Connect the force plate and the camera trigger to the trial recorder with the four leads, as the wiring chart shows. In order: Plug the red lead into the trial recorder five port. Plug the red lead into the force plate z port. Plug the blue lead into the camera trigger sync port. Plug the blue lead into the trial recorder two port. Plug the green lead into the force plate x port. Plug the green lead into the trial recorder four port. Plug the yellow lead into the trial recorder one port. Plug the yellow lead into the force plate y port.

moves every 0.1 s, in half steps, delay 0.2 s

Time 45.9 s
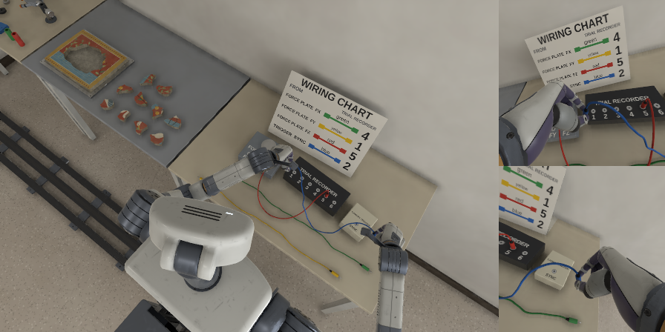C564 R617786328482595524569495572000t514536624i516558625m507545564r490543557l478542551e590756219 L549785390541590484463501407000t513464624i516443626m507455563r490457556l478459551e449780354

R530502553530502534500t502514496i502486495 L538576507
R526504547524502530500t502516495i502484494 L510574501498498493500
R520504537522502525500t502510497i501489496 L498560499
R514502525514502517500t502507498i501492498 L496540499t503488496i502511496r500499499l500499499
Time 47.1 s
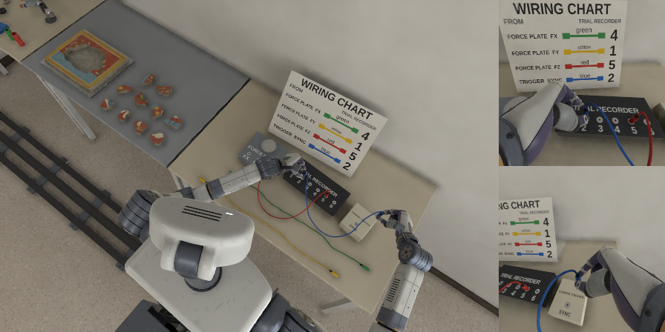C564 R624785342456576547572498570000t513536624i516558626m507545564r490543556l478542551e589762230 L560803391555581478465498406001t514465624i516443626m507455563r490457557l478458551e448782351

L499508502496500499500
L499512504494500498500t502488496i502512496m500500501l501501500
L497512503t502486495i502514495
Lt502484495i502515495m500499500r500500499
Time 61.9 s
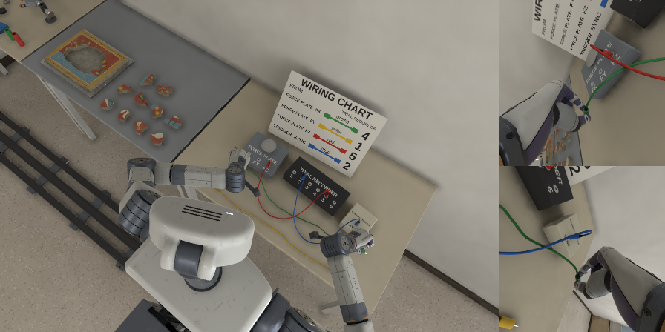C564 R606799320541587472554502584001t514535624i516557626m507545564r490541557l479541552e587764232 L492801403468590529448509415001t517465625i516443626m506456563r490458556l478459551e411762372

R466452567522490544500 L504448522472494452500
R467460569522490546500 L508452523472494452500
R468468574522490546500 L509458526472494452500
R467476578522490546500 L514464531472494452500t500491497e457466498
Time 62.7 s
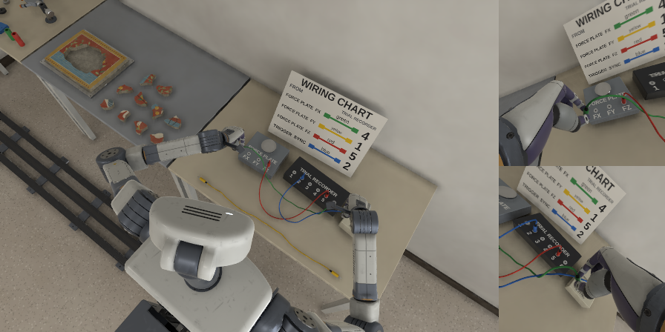C564 R591786348487599500540505592001t514534624i516556625m507545563r490543556l478542551e587767247 L498785411527596494460506409001t515465624i516443626m506456563r490457556l478459551e395751372

R466502588522490546500t501512496i502489496 L524560540478496460500t502484494i503516494
R469504585521490542500t501514496i502487496 L516584530484496470500t502482494i503517494
R472504573518492537500t502515495i502486495m500500499 L508590515t502481493i502518493m500499499
R477502556514494529500t503517494i503484494 L501576502
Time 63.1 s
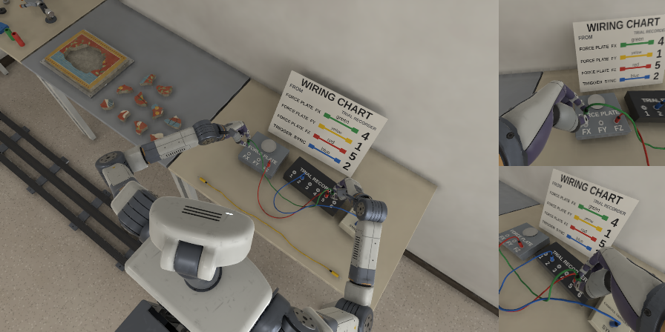C564 R583786366456589513532502595001t514535624i516556626m507545563r490543556l478542551e582770258 L504791419553582481464502407000t514465624i517444626m506456563r490457556l478459551e394753370

R481502542512496522500t503515495i503485494r500500499 L501562496t503482494
R489500530508498515500t502513496i502487495 L499540498t503485495i503516494
Rt502507498i500492497 Lt503490497i502511496r500499499
R499500504501500502500 Lt503492498i502509497
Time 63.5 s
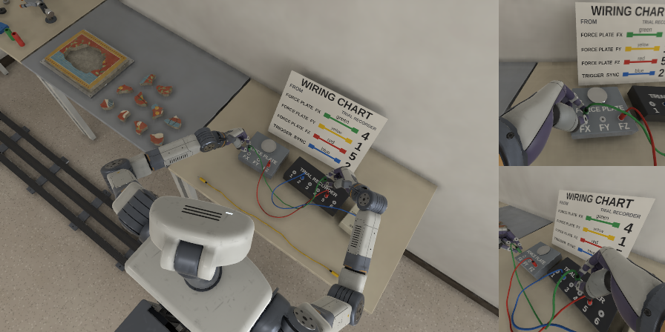C564 R578786377440578519528498596000t514536624i517556626m507545563r490543556l478542551e578771268 L505805420556580479464501407000t513464624i516444626m506455562r490457556l478459551e397759366

Rm500500501 L500500500m500501501
Rr500500501 Lr500501500
Lt502490497
hold
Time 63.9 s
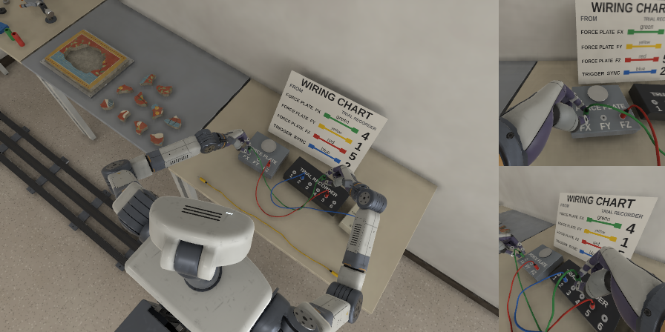C564 R577785378438576519527498596001t514535624i516556626m507545563r490543556l478542551e577771270 L505806420556580480464501407001t514465625i517444626m506455563r490457556l478459551e397760365

hold
hold
hold
hold
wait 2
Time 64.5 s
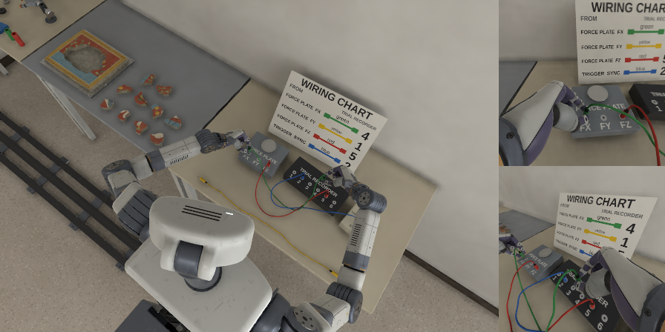C564 R577786378438576519527498596001t514535624i516556626m507545563r490543557l478542551e577771270 L505806420556580480464501407001t514465624i517444626m506455563r490458556l478459551e398760365

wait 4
L499506502494500498500t502489496i501510496
L500510506488500499500t502485495i502514495
L500508506490500499500t502484495i502515494r500499500
hold
L498502499
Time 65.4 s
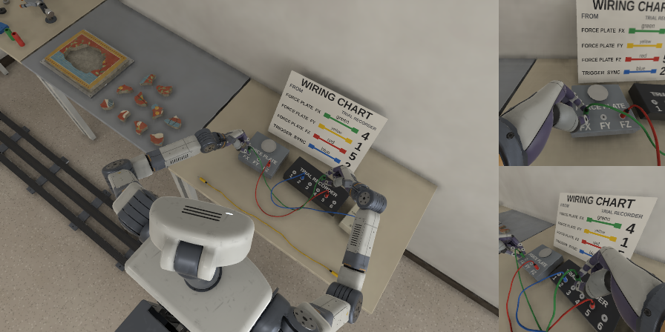C564 R577785378438576519527498596001t514535624i516556626m507545563r490543557l478542551e577771270 L505807421557579477464498407000t514465624i516444626m506455563r490458556l478459551e398760366

hold
R500500500
hold
hold
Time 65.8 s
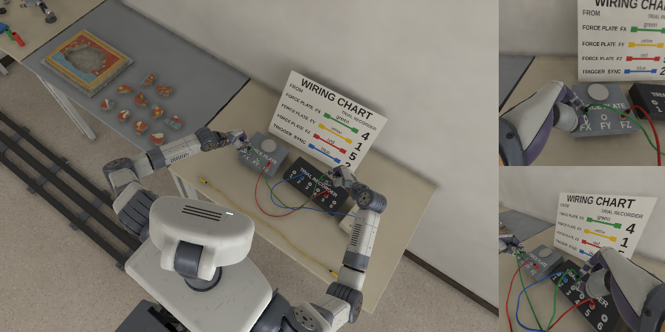C564 R577786378438576519527498596001t514535624i516556626m507545563r490543557l478542551e577771270 L505808421557578475464496407000t514464624i516444626m506455563r490457556l478459551e398759367

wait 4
L502502501
L502504499
L502508499
L500510500
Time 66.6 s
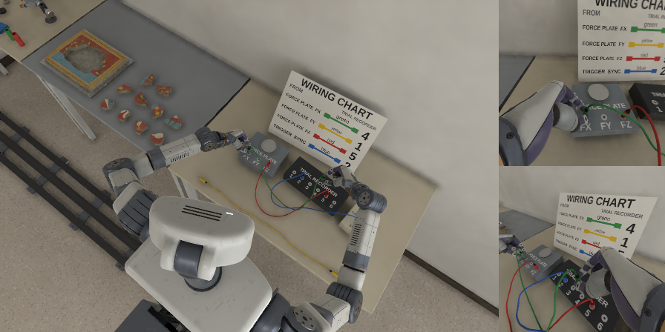C564 R577786378438576519527498596001t514535624i516556626m507545563r490543557l478542551e577771270 L505808421557578475464496407000t514464624i516444626m506455563r490457556l478459551e399760367

L500510500
Rt502509498i501493498l500500501
hold
hold
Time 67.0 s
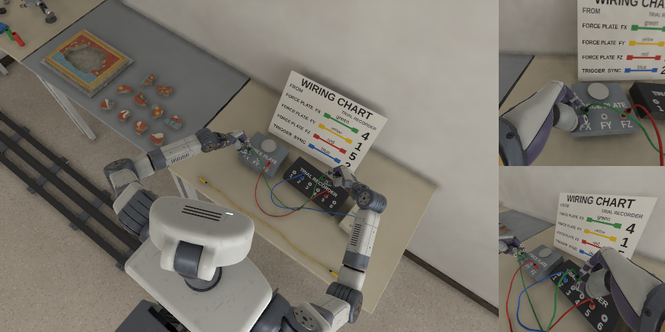C564 R577786378438576519527498596001t514535624i516556626m507545563r490543557l478542551e577771270 L505809421557578475464497407000t514464624i516444626m506455563r490457556l478459551e399760367

Lt503481493i503518493m500499499
Lt504478491i504521491
Lt504475490i504523490
Lt504473488i505526487
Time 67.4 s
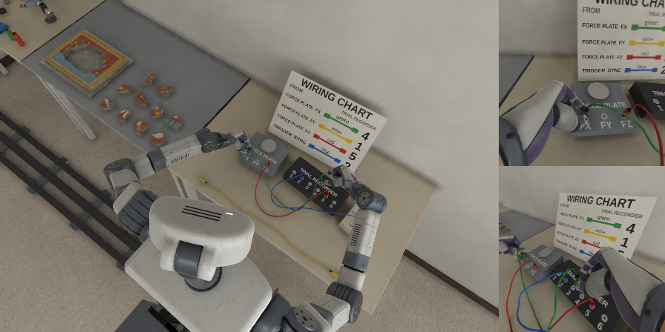C564 R577786378438576519527498596001t514536624i516557626m507545563r490543557l478542552e577771270 L505809421557578475464496407000t514464624i516444626m506455563r490457556l478459551e399760367

L498504501t505471486i506529485
L498508501t505470486i505531484
L498514499
L501518498
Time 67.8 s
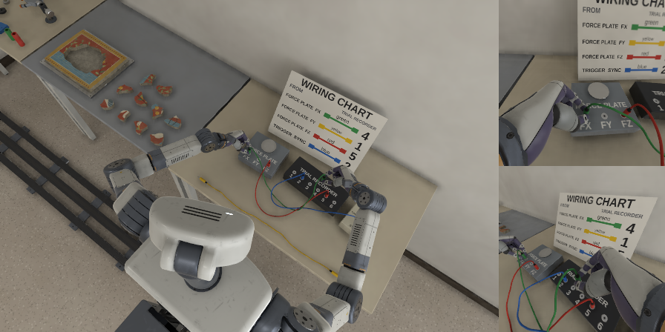C564 R577786378438576519527498596001t514536624i516557626m507545563r490543557l478542552e577771270 L505810421557578475464497407000t514463624i516444626m506454563r490457556l478459551e399760367

L502518499
L503522497
L503524497
L503526497
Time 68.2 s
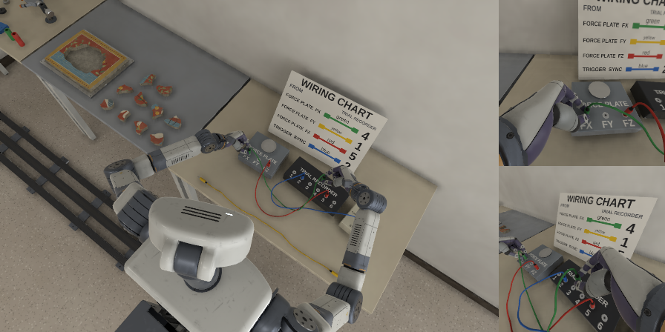C564 R577785378438576519527498596001t514536624i516557626m507545563r490543557l478542552e577771270 L505811421557578476464497407000t515463624i517445626m506455562r490457556l478459551e399760366

L502524499498500501500
L503518497
hold
hold
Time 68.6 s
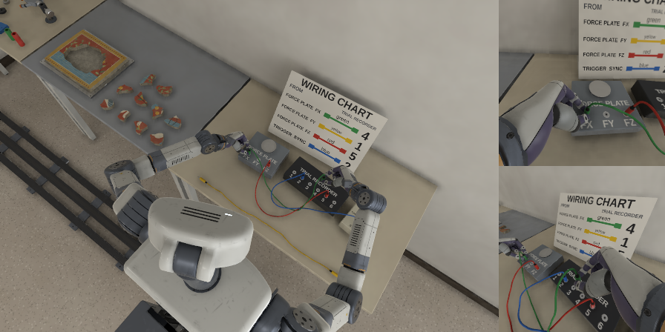C564 R577785378438576519527498596001t514536624i516557626m507545563r490543557l478542552e577771270 L505812421558578476465497407000t515464624i517445626m506455562r490457556l478459551e400761366

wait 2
R504512501497508503500 L502510499t502481493i503518492
R504522499492514506500 L500502500500500500500t500497499i500503499
R504534499492514506500 L498500499t500502500i499498500
R502536499495508503500 L496496501t500504500i499497500
R501540498498504501500 L483478508t500507500i499492500m500500502r500501501l500501501
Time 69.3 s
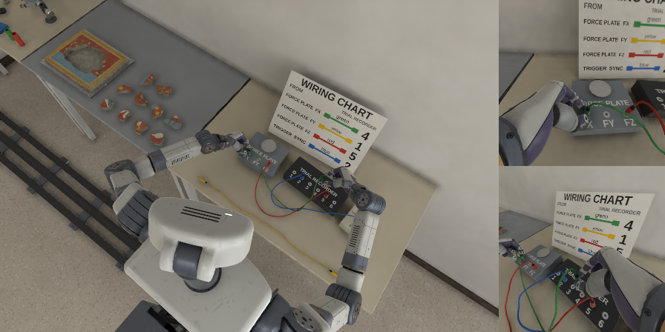C564 R578787378438576521532500595001t514536624i516557626m507545563r490543557l478542552e576772269 L504812421558578475464497407000t515464624i517444626m506455562r490457556l478459551e399761366

R498542499 L473454513t500507500i499491499m500502506r500500503l501502503
R498538499 L479422508503500503500t500503500i499494499m500501504r500502505l500502505
R500534500 L496404501505500504500i499498500m500501507r500501503e475458520
R502528499 L515406492507500506500m500499504r500503504l500500502
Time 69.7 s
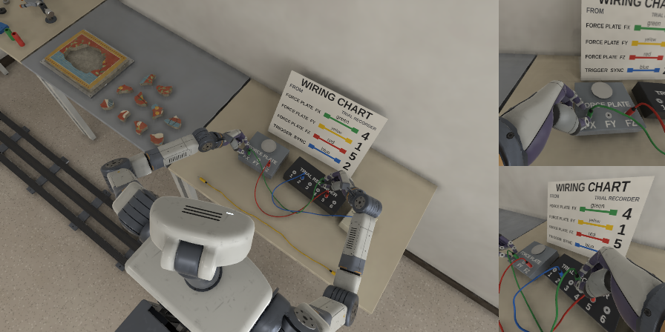C564 R578795377438575521535503593001t514536624i516557626m507545563r490543557l478542552e574773268 L502808423558578476465497407010t515471624i516437626m506455565r490458558l478460552e396758367

R502526499 L524424488505500506500m500499504r500502504l501500502
R500522500i502489497 L525446486503502505500m500500502
R500518500 L519460491503502503500m500500502
L512478495r500499501l500500502
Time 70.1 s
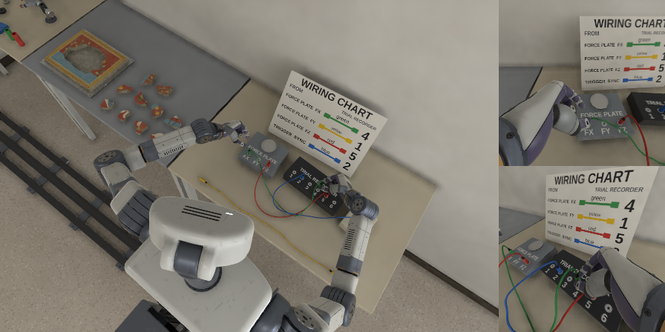C564 R578801377438575521535503593001t514536624i516557626m507545563r490543557l478542552e573774267 L503791422555581479465499406011t515471624i515435626m506455571r490460563l478461556e394752370

Lm500500502r500499501
R500502500 Lr500499501
Lm500501501
hold
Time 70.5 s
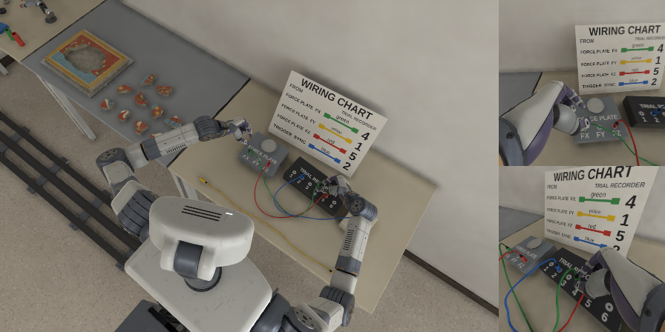C564 R578803377438575521536503593001t515535625i516556626m507545563r490543557l478542552e572775267 L505786420554582480464500407011t515471624i515435626m507456574r490460565l478461559e395752372

hold
R501506502501500498500t502513496i502486495 L500500500
R503512505500500494500t502516495i503484494
R501512502i503483494r500500499l500500499
Rm500500499
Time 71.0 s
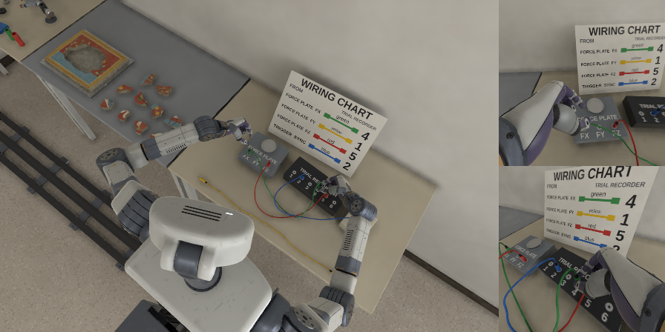C564 R578804378438576521536503593000t515535625i517556626m507545563r490543557l478542552e572775267 L505786420554582480464500407011t515471624i515435626m507457574r490460566l478461559e395752372

Rt502518494i501482493
Rt502521492i501479490
Rt503524491i501476489
Rt504527489i502474487
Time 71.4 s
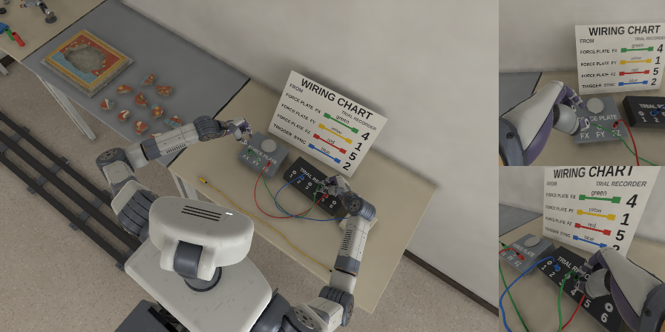C564 R578805378440577521536502593000t514535625i519555626m507545563r490543556l478542551e572775267 L505786420554582480464500407011t515471624i515435626m507457574r490460566l478461559e395752372

Rt505530487i505471485
Rt505533485i506469483
R503502503494500500500
R503502505487500500500
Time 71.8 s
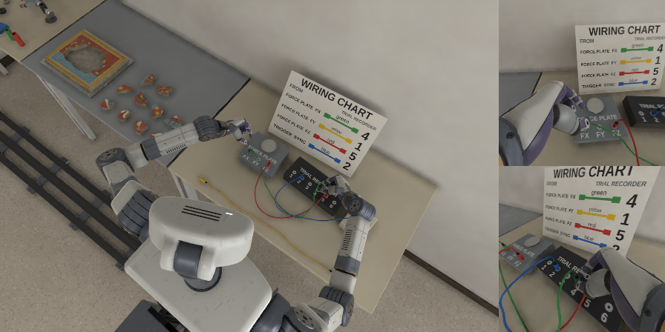C564 R578805378440577521536502593000t513535624i516554626m507545563r490543556l478542551e572775267 L505786420554582480464500407011t515471624i515435626m507457574r490460566l478461559e395752372

R503500505487500500500
hold
hold
hold
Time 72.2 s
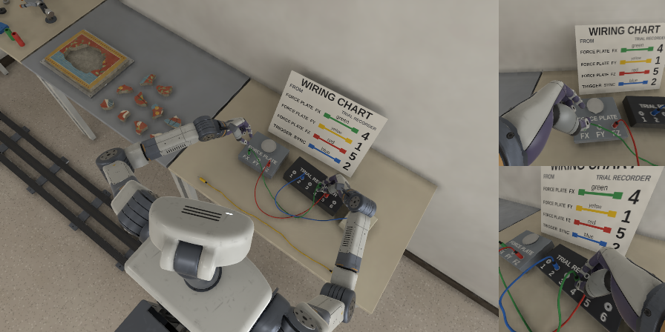C564 R578805378440578516536509593000t513536624i516554626m507545563r490543556l478542551e573774270 L505786420554582480464500407011t515471624i515435626m507457574r490460566l478461559e395752372

hold
R500500500
R498502499
R498506499t506531486i506470484
R500510500t505523491i504477490r499501499
R499512502t504516495i503484494
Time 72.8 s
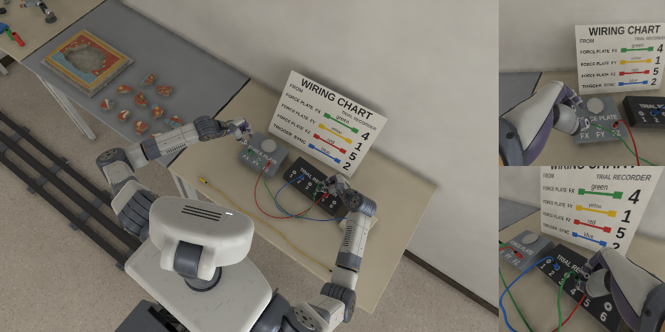C564 R578805378440578516536509593000t512536624i516554626m507545563r490543556l478542551e573774270 L505786420554582480464500407011t515471624i515435626m507457574r490460566l478461559e395752372

R499510502t504517494i503483493
R500508500t504521493i503479491
Rt504524491i503475489
Rt504527489i504473487
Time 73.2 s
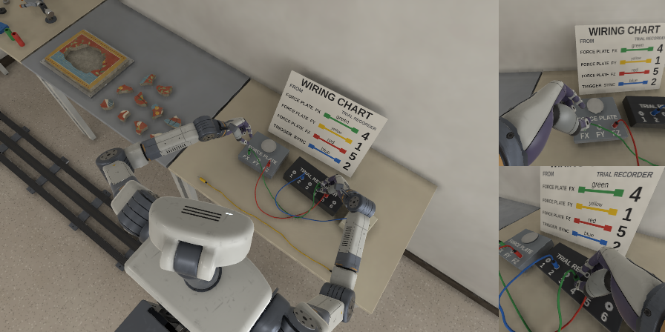C564 R578807378440578516536509593000t514535625i518555626m507545563r489543555l478542551e573774270 L505786420554582480464500407011t515471624i515435626m507457574r490460566l478461559e395752372

Rt505530487i506470485
Rt505533485i507468483
R502504499503500503500
R505504497506500508500i505475485
